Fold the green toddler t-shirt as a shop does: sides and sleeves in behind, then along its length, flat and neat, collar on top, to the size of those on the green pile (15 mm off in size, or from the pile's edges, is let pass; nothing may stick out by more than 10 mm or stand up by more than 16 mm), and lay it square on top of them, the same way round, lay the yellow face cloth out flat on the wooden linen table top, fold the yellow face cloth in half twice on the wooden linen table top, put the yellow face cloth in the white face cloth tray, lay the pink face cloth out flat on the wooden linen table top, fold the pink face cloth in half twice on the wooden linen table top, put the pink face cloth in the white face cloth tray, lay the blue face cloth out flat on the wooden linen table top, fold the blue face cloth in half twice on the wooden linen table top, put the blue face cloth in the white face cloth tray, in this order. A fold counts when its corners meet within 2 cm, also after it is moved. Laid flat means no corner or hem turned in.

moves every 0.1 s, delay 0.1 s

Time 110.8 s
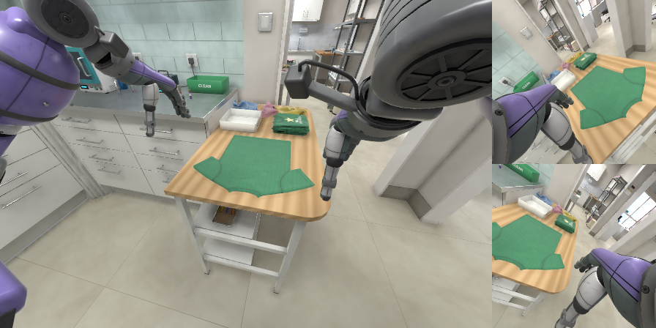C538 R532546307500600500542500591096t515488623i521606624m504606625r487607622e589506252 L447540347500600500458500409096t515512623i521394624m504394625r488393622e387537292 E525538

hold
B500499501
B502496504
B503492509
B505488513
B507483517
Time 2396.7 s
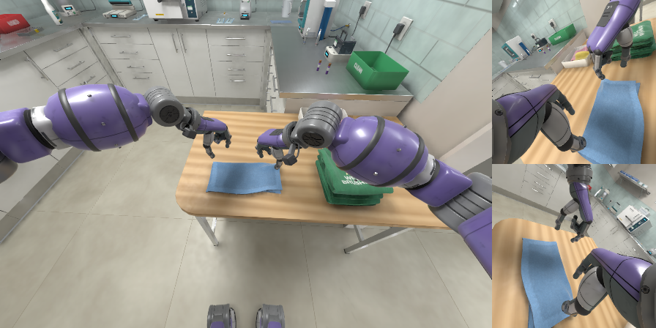C551 R512598333506600505430501571032t515514624i515579626m506544574r490540566e591562277 L473598345506600493428500430032t515486625i515421625m506457574r490460566e396539285 E500552

R492503492502484499500t500498500i500502500 L508503500499516500500t500502500i500498500
R490503493502484499500i500502500 L509504500499516499500t500502500i500498500
R488505494502485500500t500498500i500502500 L510506500498515499500t500502500i500498500
R487506494501485500500t500498500i500502500 L511507500498515500500t500502500i500498500e516505510
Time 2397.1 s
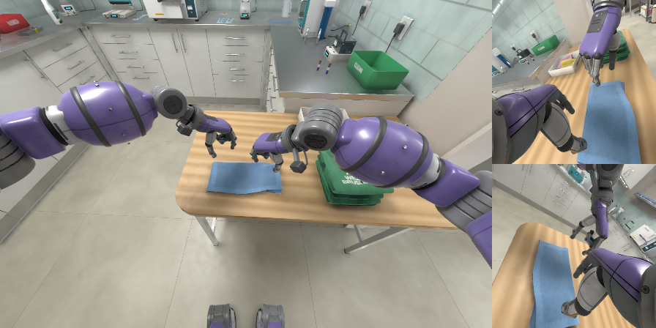C551 R509599330506599510416499554035t515512625i515581626m506544574r490540566e592560277 L476599345506599490415500448036t515488625i515418625m506457574r490460566e399541288 E500552

R486507495501485500500t500497500i500502500 L513506500499515500500t500503500i500498500e518504511
R485507495501486499500i500502500 L513507500499514499500t500502500
R484508496501487499500i500502500 L512508501498513499500t500502500i500498500
R484508496502487499500 L512508501498513500500
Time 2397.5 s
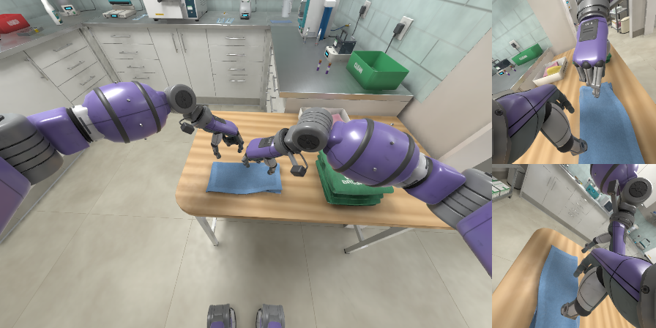C551 R503602328504599513406499535039t514509625i515584626m506544574r490540566e589561279 L481602345504599487406500467039t515491625i515416625m506457574r490460566e406544292 E500552

R485508497502487500500t500498500i500502500 L513508501499512500500t500502500i500498500
R486508497501488500500 L513508501499511500500
R486508497501489500500 L512508501499511499500
R487507498501490500500 L510507502499510500500t500501500i500499500
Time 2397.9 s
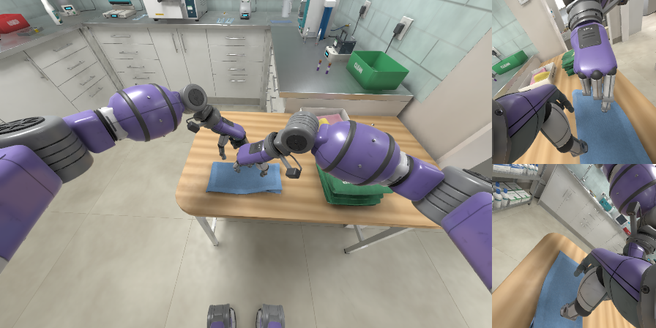C551 R497605326502599515402499518042t515508625i515586626m506544574r490540566e585563281 L486605345502599484401500483042t515492625i515414625m506457574r490460566e415547295 E500552

R488507498501491500500t500499500i500501500 L510507501499509500500t500501500i500499500
R489506499501492500500 L509506501500508500500i500499500
R491505498501493499500 L508506501500507500500
R495503499
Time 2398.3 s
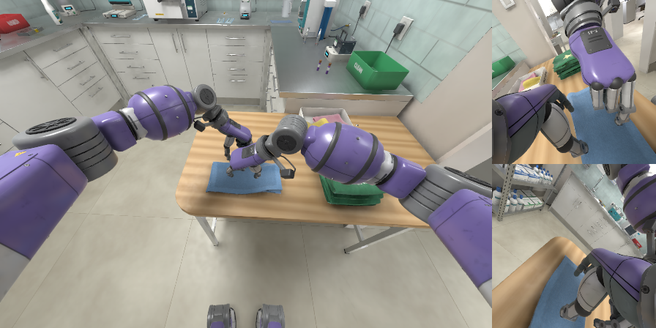C551 R492608325500599517400499504043t515507625i515587626m506544574r490540566e581564283 L490608346501599483400500497044t515493625i515413625m506457574r490460566e423549298 E500552

L502501500
L500500500500500500500
R500500500
L500500500
hold
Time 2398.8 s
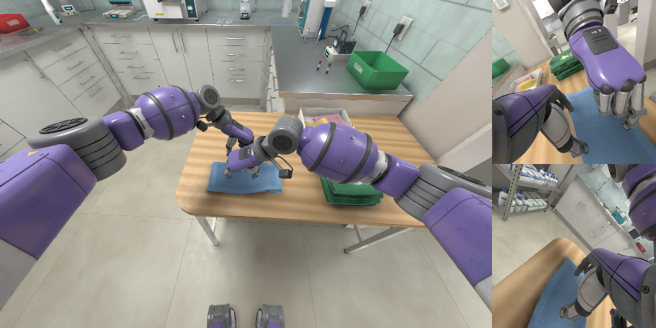C551 R491609325500598518400500501043t515507625i515587626m506544574r490540566e579564284 L491609346500599483400500501044t515493625i515413625m506457574r490460566e426549298 E500552

R500500499502500500500 L500500499501500500500
R500501499504500500500 L500501499503500500500
R501503498506500500500 L500503499505500500500
R501504498507500500500 L500504499506500500500
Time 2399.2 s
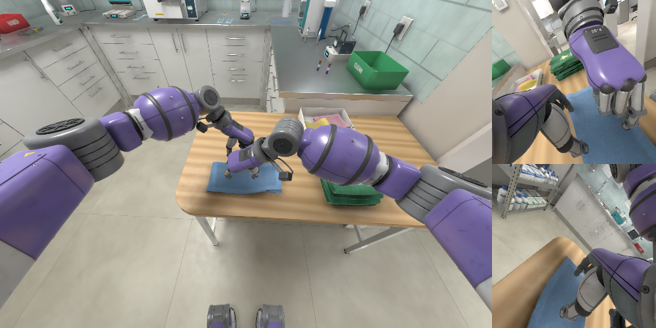C551 R491609325500598521400500501043t515507625i515587626m506544574r490540566e580564284 L491609346500599485400500500044t515493625i515413625m506457574r490460566e425549298 E500552

R500506498508499500500 L500506499506500500500
R500507498509499500500 L500508499507500500500
R501509498509500500500 L500510499507500500500e491501496
R501510498508500501500 L501510498507500500500e492501497
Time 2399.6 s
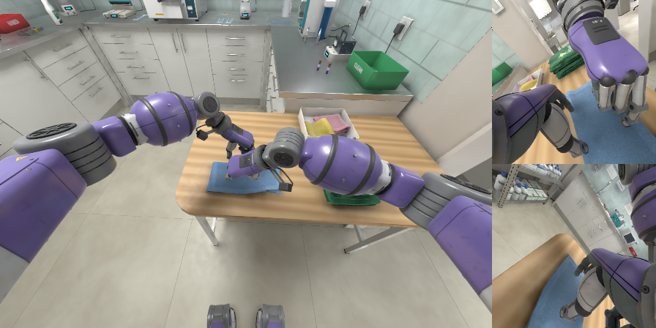C551 R491611325500595532400500500043t515507625i515587626m506544574r490540566e582566281 L491612346500600495400500501044t515493625i515413625m506457574r490460566e421550297 E500552

R500513498507500500500 L500512499e496504497
R499514498505500500500 L500514499e501507498
R499515499 L500514500e503507498
R500515501 L500512500e503506499
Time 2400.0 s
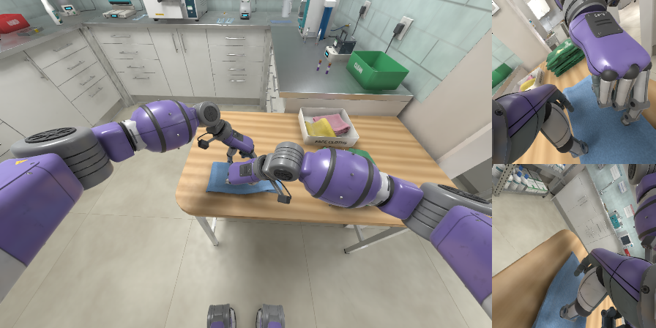C551 R491617324500591540400500500043t515507625i515587626m506544574r490540566e583570277 L491618345500600499400500500044t515493625i515413625m506457574r490460566e420553295 E500552

R500510501 L500508500e502504499
R500504500 Le500501499
hold
hold
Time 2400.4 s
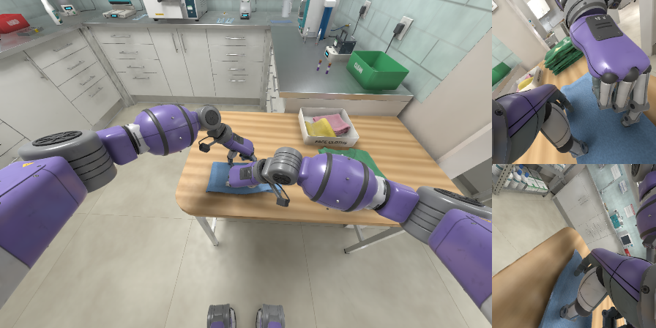C551 R491620325500591540400500500043t515507625i515587626m506544574r490540566e582571277 L491620345500600499400500500044t515493625i515413625m506457574r490460566e420554295 E500552

hold
R500501501t500502500i500498500 L500501500
Rt501507500i501493500m501500498r500501498 L500502500
Rt500501500i500499500m501500500r500501500
R500501500t500505500i500495500m500500499r500500499
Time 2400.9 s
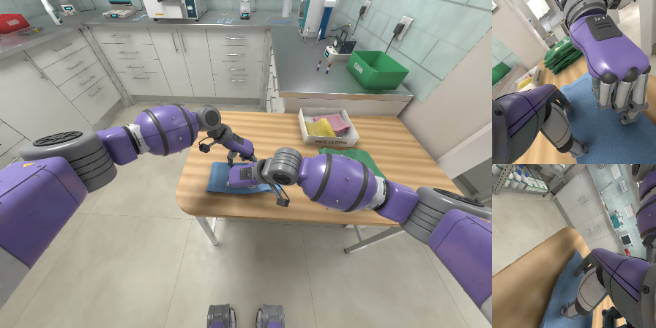C551 R491620325500591540400500500038t515510625i515583626m506544573r490541565e582571277 L491620345500600499400500500044t515493625i515413625m506457574r490460566e421554295 E500552

R500502501t500506499i500494499m500500497r500500497 L500501500
Rt500505500i500496500 L500502500
Rt500504500i500497500m500500497r500500497
Ri500498500m500500498r500500498 Lt500499500i500501500
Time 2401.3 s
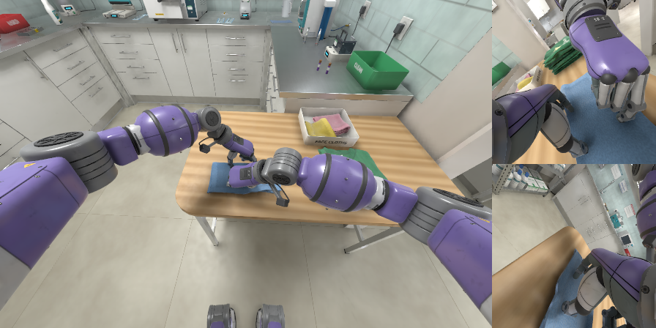C551 R491621325500591540400500500031t515515624i515579625m506544570r490541562e582571277 L491620345500600499400500500044t515493625i515413625m506457574r490460566e421554295 E500552

R500501500t501500500i501500500m499500500r500501500 L500501500t500497500i500504500
Rt500496500i500504500m500500503r500500503 L500502500t501491500i501510500m501500497r500500498
Rt500493500i500507500m500500505r500499505 Lt501484499i501516499r500500497
Rt500493500i499507500r500499504 Lm500500497r500500497
Rt501494500i500506500 L500502500i500509499m500500497r500500497
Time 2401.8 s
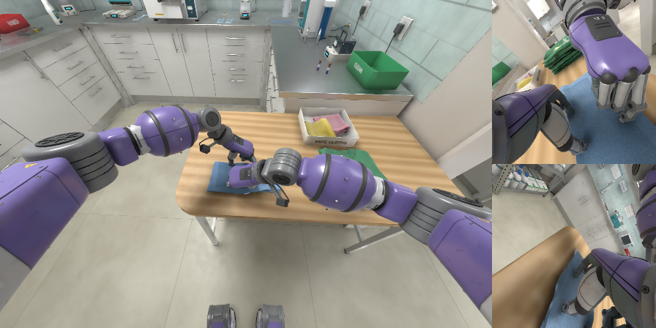C551 R491621325500591540400500500035t515512625i515581625m506543572r490540564e582572277 L491621345500600499400500500032t515486625i515422625m506457572r490460564e421554295 E500552

Rt501496500 Lt500495500i500505500m500500497r500500497
Rt500496500i500503500 Li500502500m500500497r500500497
R501502501t500501500i500499500 Lt500498500m500500498
Rt500506500i500494500r500500499 Lt500502500i500497500m500500501r500499500
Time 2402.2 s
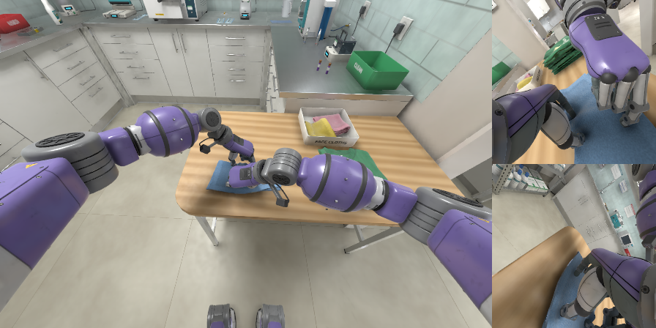C551 R491621325500591540400500500042t515507625i515586626m506544574r490540566e582572277 L491621345500600499400500500020t516478624i515430625m506457568r490460561e421554295 E500552

Rt501513499i501488499m500500497r500500497 Lt500508500i500491501m500500504r500500504
Rt501517499i501484499 Lt499511500i499488500m500500506r500500506
R500501501t501514499i501487499m500500497r500500497 Lt499511500i499488500m500500505
R500502501m500500497r500500497 Lt500509500i500491500
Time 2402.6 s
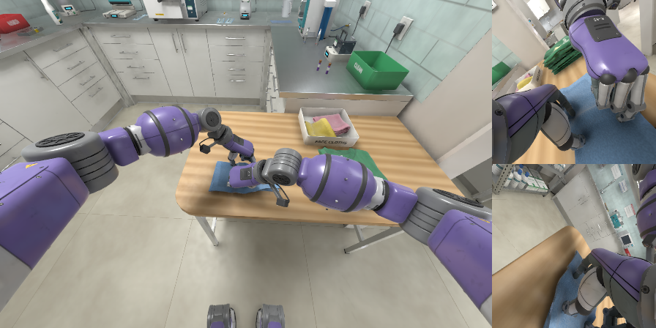C551 R491621325500591540400500500027t515518624i515576625m506544572r490540564e582572277 L491621345500600499400500500029t515483624i515423625m506457571r490460564e421554295 E500552

Rm500500497r500500497 Lt500507500i500494500
Rm500500497r500500497 Li500496500
Ri500499500m500500497r500501498 Lt500504500
R500502500t501500500m500500499
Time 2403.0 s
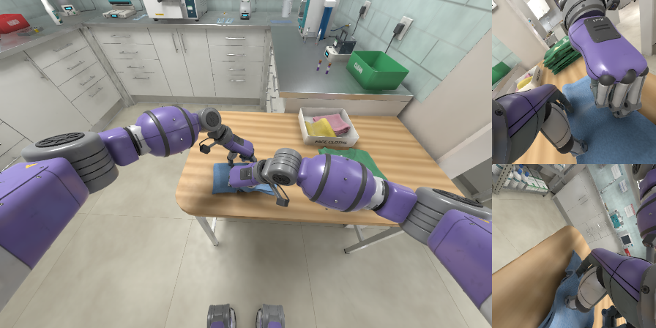C551 R491621325500591541400500500016t515525624i516570625m506544568r490540560e582572277 L491621345500600499400500500041t515492624i515415625m506457574r490460566e421554295 E500552

Rm500500501r500501501 L500502500t499502500
Ri500500501m500500503r500500503 Lt499500500i500501500
R500502501t501499501i500501501m500500503 Lt500493500i501506500m500500499r500500499
Rm500500503r500499503 L499502501t500489500i501511500m500500497r500500497
Lt501484499i501515499
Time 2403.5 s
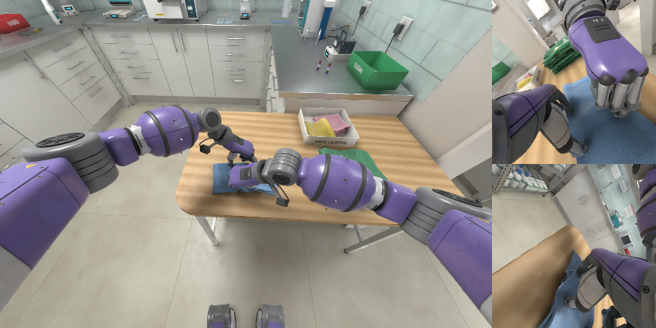C551 R491621326500591541400500500017t515525624i515570625m506544569r490541562e582572277 L491621345500600500400500500039t515491624i515417625m506457574r490460565e421554295 E500552

Rt500497500i499503500m500500502r500500502 Lt501485499i501514499m500500497r500500497
Rt500491500i499508500m500500502r500500502 L500502500t500491499m500500497r500500497
Rt500487500i500511500m500500502r500500503 Li500504500m500500497
R500502500t500488500i500510500m500500502 Lt500498500m500500497r500500497
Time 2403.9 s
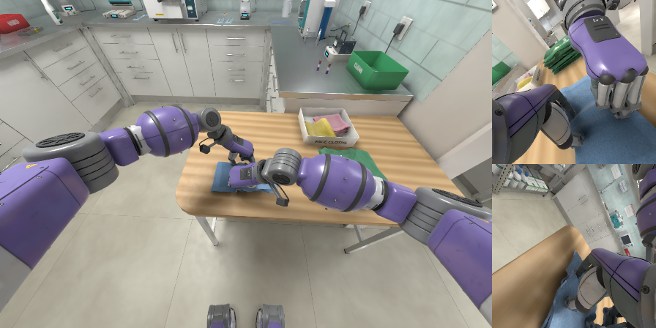C551 R491621326500591541400500500023t514521624i515574625m506543572r490540565e582572277 L491621345500600499400500500018t515477623i516431624m506457569r490460561e421554295 E500552

Rt501490500i500508500m500500502r500500501 Lt500499500m500500497r500499498
Rt502493500i501506500 L500502500m500499499
Ri501505500 Lt500500501i500500501m500500501r500499501
R500502500t502499500i501501500 Lm500500502r500500502
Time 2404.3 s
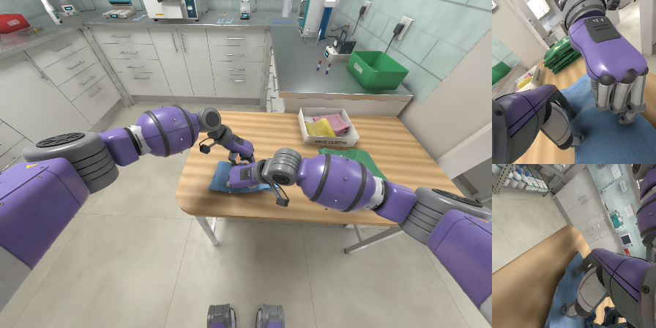C551 R491621326500591541400500500038t514510624i515583625m506543574r490540566e582572277 L491621345500600499400500500018t515477624i516431624m506456567r490459559e421554295 E500552

Rt501506500i500496500 Lt500502501i499497501m500500503r500500503
R500503500t501512500i500490500m500500498r500500498 Lt500507500i499492500m500500505r500501504
Rt501518499i501484499m500500497r500500497 Lt500510500i499489500m500500505r500501505
Rt502516498i502485498m500500497r500500497 L500502500t500510500i500490500m500501503
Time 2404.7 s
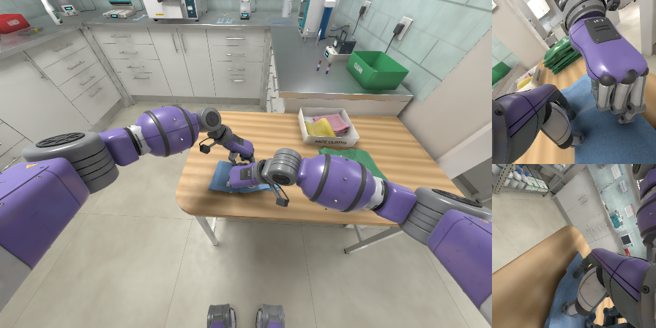C551 R491622326500591541400500500030t514516624i515579625m506543573r490540565e582572277 L491621345500600500400500500022t515479624i515428625m506457571r490459563e421554295 E500552

Rt502510499i501490499m500500497r500500497 Lt500508500i500491500m500500502
Ri500496500m500500497r500500497 Lt500506500
R500502500t501500501i500499501m500500497r500500497 Li500495500
Lt500499500i500499500
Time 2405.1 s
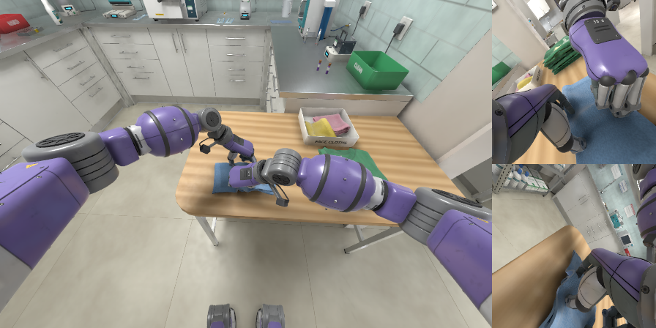C551 R491622326500591541400500500014t514527623i515568624m506543569r490540561e582572277 L491621345500600500400500500035t515488624i515419625m506457574r490460566e421554295 E500552

Rt501497501i500502501m500500501r500500501 Lt500493500i500506500m500500499
Rt501492501i500507501m500499503r500500504 Lt501487499i501512499m500500497r500500497
Rt501489501i500510501m500500505r500500506 Lt501482498i501517499
Rt501489500i500510500m500501505 Lt501487498i501512499m500500497r500500497
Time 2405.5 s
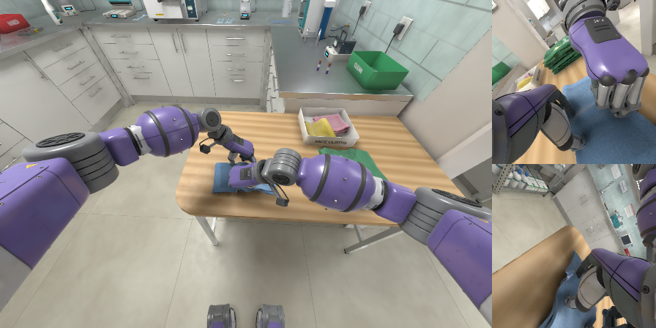C551 R491621326500591541400500500020t514522624i515572625m506543571r490540564e582572277 L491621345500600500400500500020t516477624i516429624m506457572r490460564e421554295 E500552

Rt501491500i499509500m500501503 Lt500493499m500500497r500500497
Rt502493500i500507500 Li500502500m500500497
R500502500 L500502500t500500501i500499501m500500497r500500497
Rt501500500i500502500 Lr500499498
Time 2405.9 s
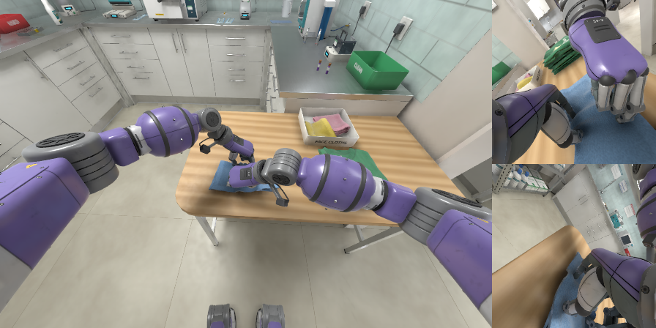C551 R491621326500591541400500500032t514514624i515579625m506544574r490540566e582572277 L491621345500600500400500500012t516472623i516434624m506457569r490460561e421554295 E500552

Rt501507500i500494500r500500499 Lt500503501i500497501m500500501r500499500
Rt501514499i501488499m500500497r500500497 Lt499508501i499493501m500500504r500500504
Rt502518498i502483498 Lt499511501i499490501m500500506r500501506
Ri502487498m500500497r500500497 Lt499510501i499490501m500500505r500501505
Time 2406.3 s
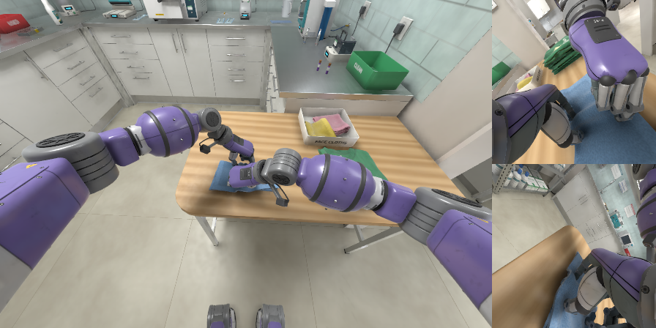C551 R491621326500591541400500500021t514522624i515573625m506544572r490540564e582572277 L491621345500600500400500500017t515475624i516431625m507457570r490459562e421554295 E500552

R500503501t502507499i501494499m500500497r500500497 Lt500509500i499492500r500500503
Rt501501500i500499500m500500497 Lt500507500i499494500
R500502500t500499501i499501501m500500497r500500497 Li499495500
Rt500498501i499502501 L499502500t500500501i500499500
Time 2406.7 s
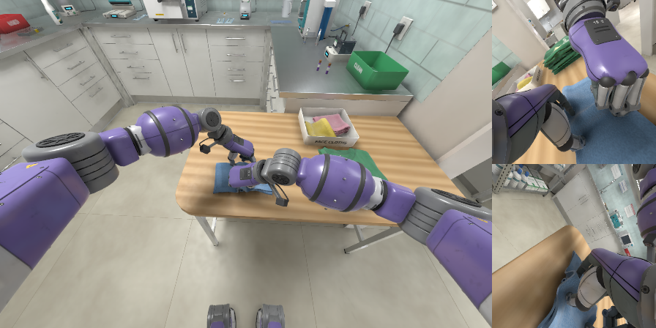C551 R491622326500591541400500500009t515530623i516565624m506544568r490540561e582572277 L491621345500600500400500500029t515484624i515423625m506457574r490460566e421554295 E500552

Rt500496501i499504501m500500501r500501500 Lt501492500i501506500r500500499
Rt501492501i500507501m500500502r500500504 Lt501486499i502512499m500500497r500500497
Rt501489501i500509501r500499506 Lt501482496i502516497
Rt501490501i500508501m500500502r500499505 Lt501488498i501512498m500500497r500500497
